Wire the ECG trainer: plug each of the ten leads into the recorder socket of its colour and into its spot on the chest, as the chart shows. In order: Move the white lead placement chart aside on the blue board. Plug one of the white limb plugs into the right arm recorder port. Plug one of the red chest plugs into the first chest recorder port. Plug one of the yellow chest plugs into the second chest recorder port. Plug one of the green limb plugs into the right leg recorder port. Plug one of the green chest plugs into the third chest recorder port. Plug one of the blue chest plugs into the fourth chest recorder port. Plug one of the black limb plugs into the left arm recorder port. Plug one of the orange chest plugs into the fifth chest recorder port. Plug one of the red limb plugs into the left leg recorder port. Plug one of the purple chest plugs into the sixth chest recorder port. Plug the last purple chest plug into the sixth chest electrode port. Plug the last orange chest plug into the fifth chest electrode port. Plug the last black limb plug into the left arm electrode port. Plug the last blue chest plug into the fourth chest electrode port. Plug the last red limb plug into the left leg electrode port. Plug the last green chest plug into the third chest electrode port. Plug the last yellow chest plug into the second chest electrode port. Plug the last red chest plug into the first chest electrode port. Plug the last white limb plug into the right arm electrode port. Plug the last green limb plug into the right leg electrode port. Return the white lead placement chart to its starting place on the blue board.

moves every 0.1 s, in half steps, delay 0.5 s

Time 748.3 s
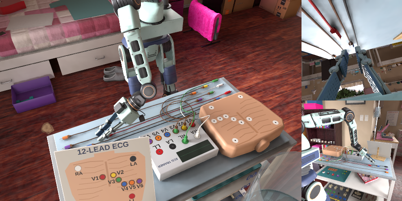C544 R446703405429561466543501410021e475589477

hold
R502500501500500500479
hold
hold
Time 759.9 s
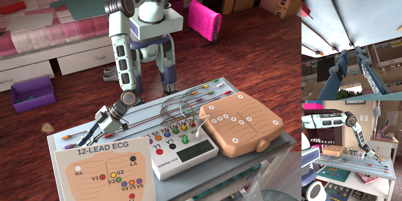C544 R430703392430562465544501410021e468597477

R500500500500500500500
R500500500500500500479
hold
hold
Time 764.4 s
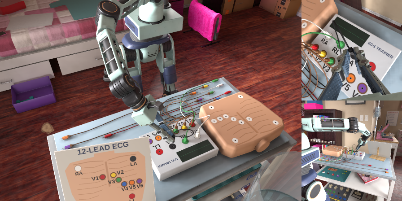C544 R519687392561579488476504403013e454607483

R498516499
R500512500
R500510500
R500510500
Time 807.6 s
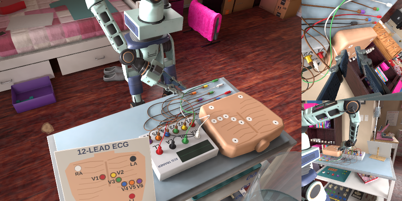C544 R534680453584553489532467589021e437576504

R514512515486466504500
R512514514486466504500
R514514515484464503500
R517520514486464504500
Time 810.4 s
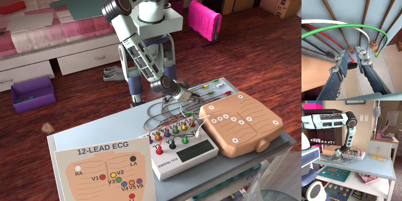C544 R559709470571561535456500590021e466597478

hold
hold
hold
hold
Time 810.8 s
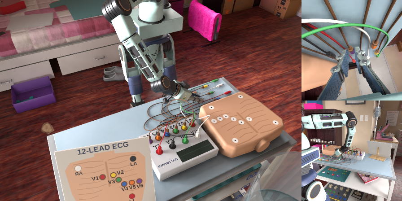C544 R560709470571561534456501590014e466597478

R494480505498496506500
R491452503493494510500
R492420493484490516500e522390517
R493408487479486521500e538372527
R497414482478484522500
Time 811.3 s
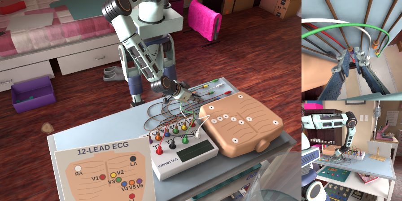C544 R560709470571561534456501590013e465598478

R500430479478484524500
R504444474480484525500
R507452471479484527500
R507460471479484527500
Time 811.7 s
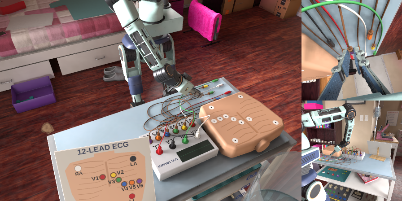C544 R558697469563570532451504587013e468584480

R509466471479482527500
R510468469479482527500
R510468468477484526500
R510470469478484524500
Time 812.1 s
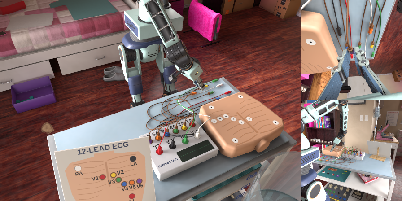C544 R558683464546585525440508579013e482560487

R510472468478484524500
R512474468475484526500
R514476469473484525500
R515480467474484523500
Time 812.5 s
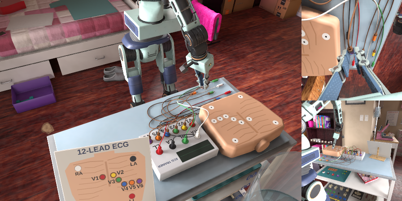C544 R560675458525596516429507570013e499548494

R513484464474484523500
R515488465472486521500e550498522
R517492466471486520500
R518500464469486518500
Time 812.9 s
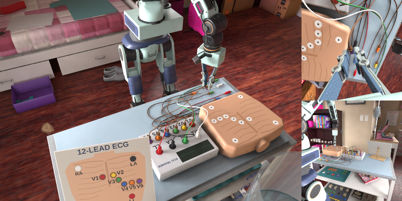C544 R562669451506600500420505559013e513543501

R520506462467486517500
R520512462468486515500
R519520460469486513500
R514542454469486513500
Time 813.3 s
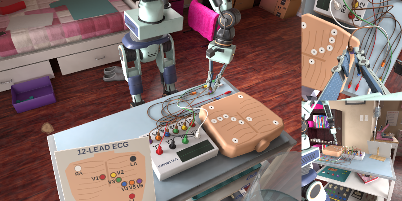C544 R566666443491598480413502549013e525541506

R511562453473488512500
R505566464483492507500
R497556476
R493532489
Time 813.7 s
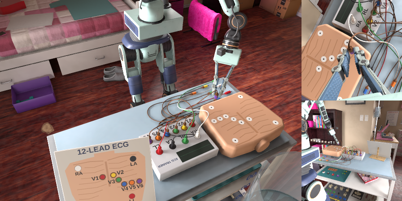C544 R570668435483588457408501539013e538543511

R494512498
R497502501
hold
hold
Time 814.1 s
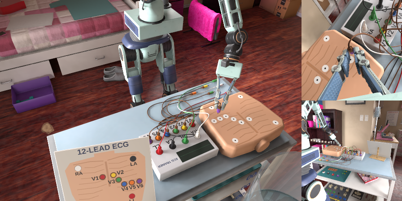C544 R572680426480579442405500532013e554555513

hold
R494508498
R489514496499500502500
R490518499
R496516501e502510492
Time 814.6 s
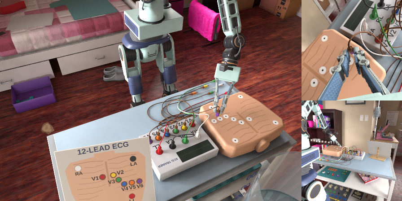C544 R571682425481579442405501532013e556558512

R500514500e500508494
R501512498
R500510500
R500510500
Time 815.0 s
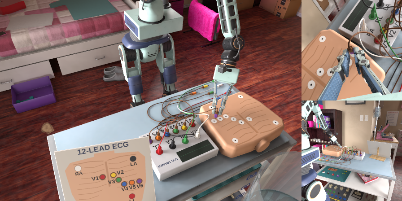C544 R569684425480579442405500532013e556559512

hold
hold
hold
R501512503
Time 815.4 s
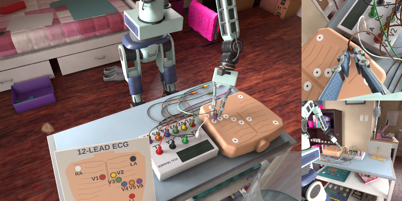C544 R569687425480578441405500532013e557561511

R501522503
R503528505
R503530505
R503536505
R503532505
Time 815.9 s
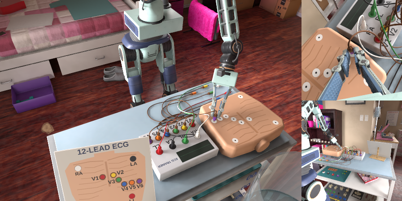C544 R569688425480578441405500532013e558562511

R502532507
R502530507
R503520505
R501510504
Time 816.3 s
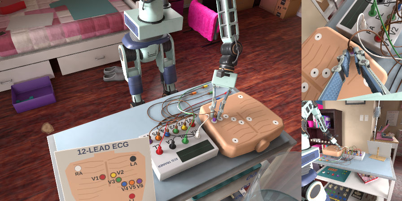C544 R569690425479577440405500533013e560564512

R501504504
R501498503
R501496503
hold
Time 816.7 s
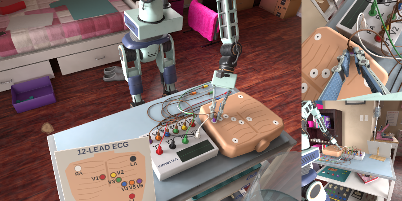C544 R569691425479576439405500533013e561565512

hold
R501496504500500500510
R501496504500500500508
hold
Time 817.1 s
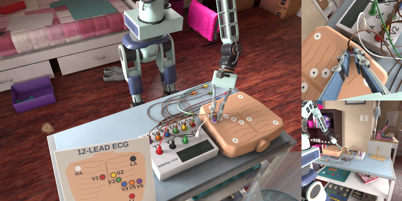C544 R569690425480578441405500532013e559564511

hold
hold
hold
hold
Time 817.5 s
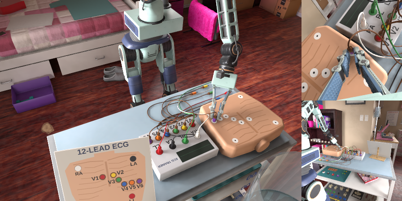C544 R569690425480579441405500532013e559564511

R504474508
R507446517503500499500
R505422531506502495500
R499416537509506492500
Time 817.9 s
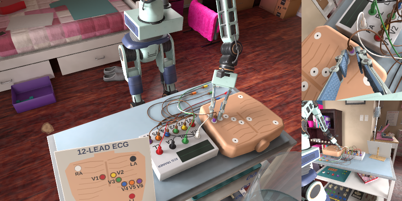C544 R569690425480579441405500532021e559563511

R491436541517510486500
R483466541523512480500
R480486536526514477500
R481496534527516475500
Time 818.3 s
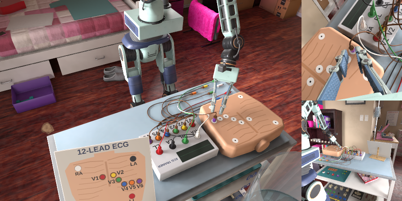C544 R570682428481579442405500532021e556558513

R479502533529514476500
R478504531527514475500
R477504533527514475500
R477506533527514475500
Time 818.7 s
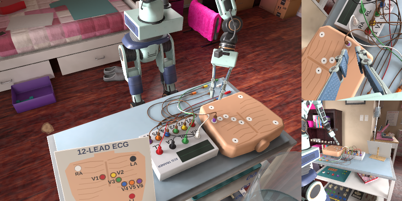C544 R568670437487588454408507539021e542544515

R477508533528514477500e414504467
R475510534528514477500
R475512532527514475500
R475516534527514475500
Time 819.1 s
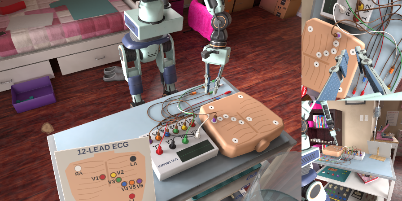C544 R564670444500596473415514551021e526539510

R475518534527514475500
R474518536527514475500
R472520535527514475500
R470522535526514477500
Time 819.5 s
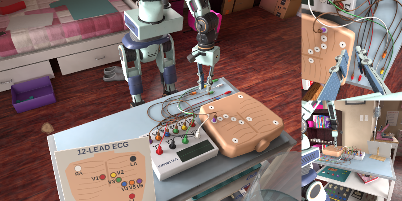C544 R559672451515599491424517563021e509539504

R470526535526514477500
R472526535526514477500
R470528537527514475500
R470528537525514474500e406570493
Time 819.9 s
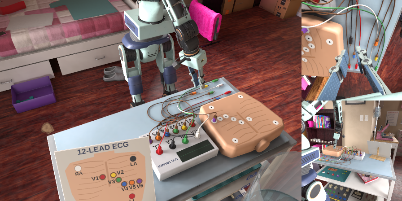C544 R553675458532594508434517574021e491544498

R471530537524514476500e410576499
R473538538526514479500
R480558536524514478500
R488576532521512481500
